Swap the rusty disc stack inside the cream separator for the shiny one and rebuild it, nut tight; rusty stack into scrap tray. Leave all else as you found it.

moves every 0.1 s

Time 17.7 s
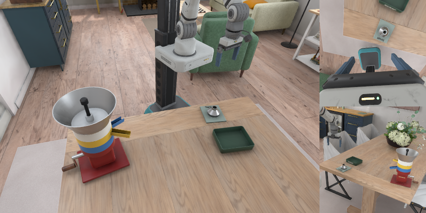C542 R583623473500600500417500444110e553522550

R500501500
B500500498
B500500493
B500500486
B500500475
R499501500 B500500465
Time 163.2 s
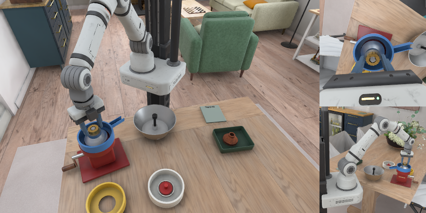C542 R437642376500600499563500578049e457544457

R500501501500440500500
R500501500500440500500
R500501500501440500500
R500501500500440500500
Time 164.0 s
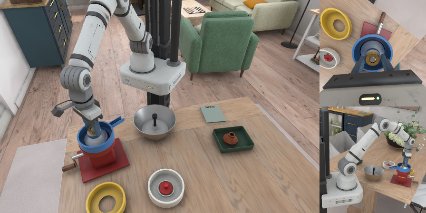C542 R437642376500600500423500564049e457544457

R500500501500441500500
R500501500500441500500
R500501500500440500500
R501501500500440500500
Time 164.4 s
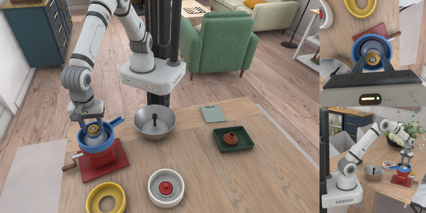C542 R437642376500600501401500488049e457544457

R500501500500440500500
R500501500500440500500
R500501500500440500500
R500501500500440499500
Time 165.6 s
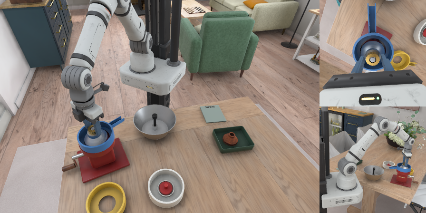C542 R437642376500600500582500442049e457544457

R500501500500481500460
R500500500500491500460
R500501501500497500460
R500501500500499500490
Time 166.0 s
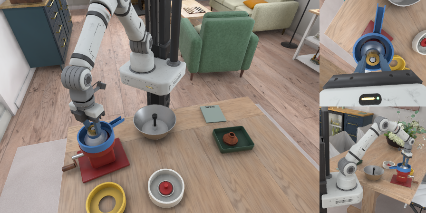C542 R437642376500600500591500459037e457544457

R500501500500500500490
R500501500500500500490
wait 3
R500501500500514500500
R500501500500530500500
R500501500500545500500
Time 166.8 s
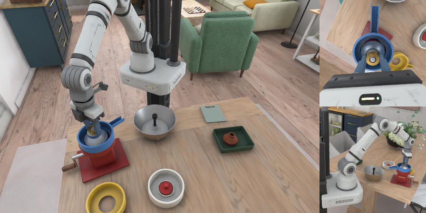C542 R437642376500600500582500442037e457544457

R500501501500554500500
R500501501500559500500
R500501501500560501500
R500501501500561501500
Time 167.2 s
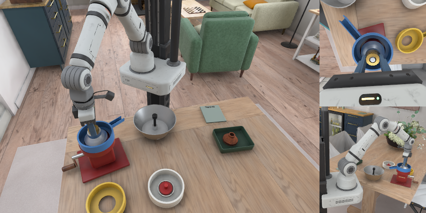C542 R437642376500600500518500402037e457544457

R500501501500561501500
R500501501500560501500
R500501501501560501500
R500501501501561501500
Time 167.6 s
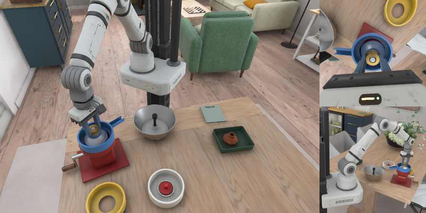C542 R437643376500600500439500420037e457544457

R500501501501561501500
R500501501501560500500
R500501501501560500500
R500501501501560500500
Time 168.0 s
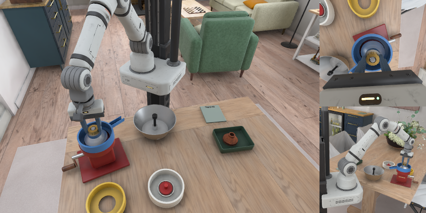C542 R437643376500600500402500481037e457544457

R500501501501561500500
R500501501501561500500
R500501501501561500500
R500501501501560500500
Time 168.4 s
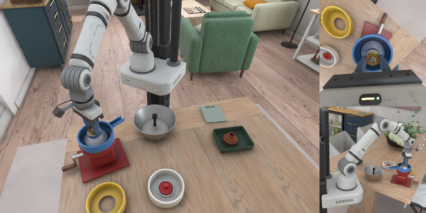C542 R437643376500600500427500568037e457544457

R500501501501560500500
R500501501501560500500
R500501501501559500500
R500501501501551500500
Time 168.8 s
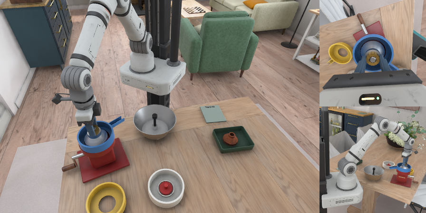C542 R437643376500600499501501600037e457544457

R500501501501542500500
R500501501501530499500
R500501501501523499500
R500501500500496500500
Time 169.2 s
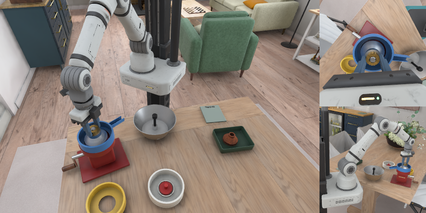C542 R437643376501600500542500591039e457544457

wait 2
R500501500500500500490
R500501500500500500490
R500501500500501500490
R500501500500503500500
R500501501500505501500
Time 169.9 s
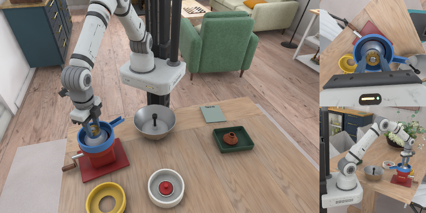C542 R437643376500600499533500594037e457544457

hold
R500501501500505500500
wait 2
R500501501500504500511
hold
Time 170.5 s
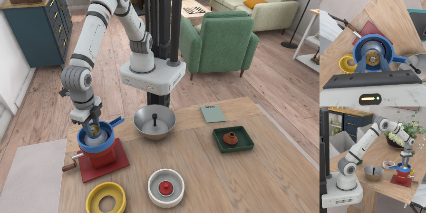C542 R437643376500600499534501594037e457544457

hold
hold
hold
hold
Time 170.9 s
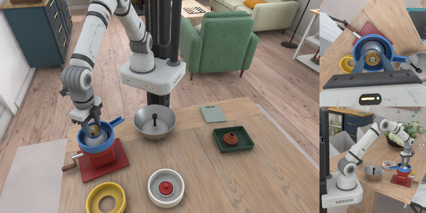C542 R437643376500600500537500593048e457544457

R500498500
R500489500
R502482497500501500500
R507481490500502500500
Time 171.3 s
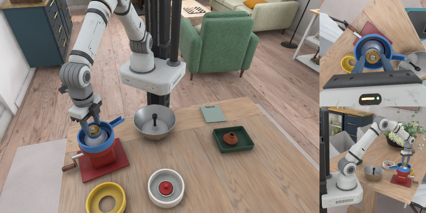C542 R437639376500600499537501593048e457543458

R514488480501504500473
R522498468501505500500
R527509461500506500500
R529520459500507500500
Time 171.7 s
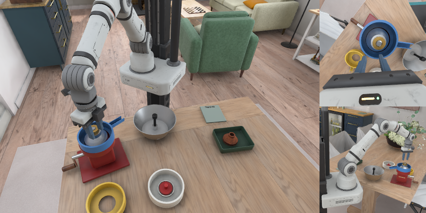C542 R445636365500600500543500590032e460549451

R527529461500507500500
R525536464500507500500
R523540467499507500500
R521543471499507500500
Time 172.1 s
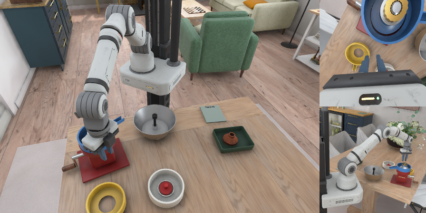C542 R454647351500600501551499586021e464564438

R519545474499507500500
R515549479499507500500
R511548484499507500500
R506540491500505500500
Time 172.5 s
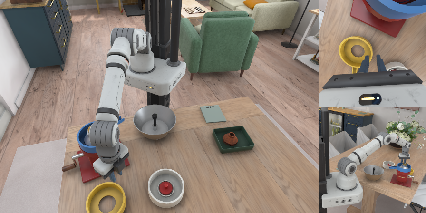C542 R461668341500600500560500580021e467581429

R503528496500504500500
R501515499
hold
hold
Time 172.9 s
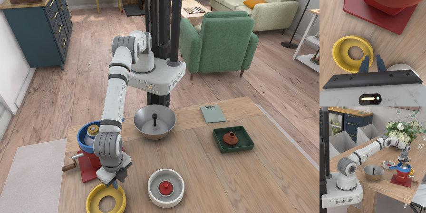C542 R462675340500600500563500578021e467586427

hold
hold
R499506499499500500500
R499512499
R499518500
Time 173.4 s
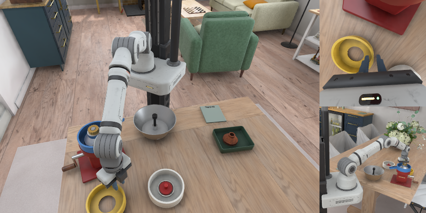C542 R462678339500600500563500578021e467587427

R500520500
R500518500
R500513500500500500493
R500508500
